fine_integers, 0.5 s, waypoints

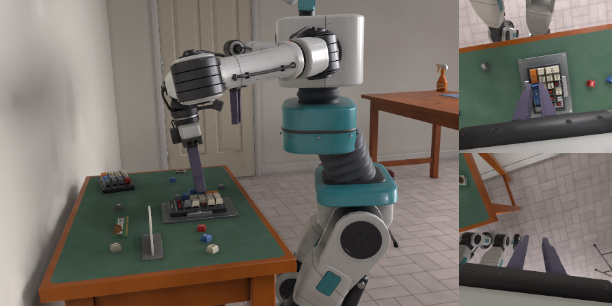R 327 -411 912, 0 0 -100, -9 -100 0, 33. L 339 175 837, -14 -4 -99, -33 94 1, 16. Base. Camera 71 1297 1181, 16 -96 -22, -99 -16 -4
32728,-41093,91181,-31380,1343,62,3300,33875,17511,83702,5064,-29538,288,1607,0,0,0

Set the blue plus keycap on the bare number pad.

32726,-41092,91185,-31381,1345,59,3300,33894,17518,83141,5064,-29583,411,2207,-9,6,3
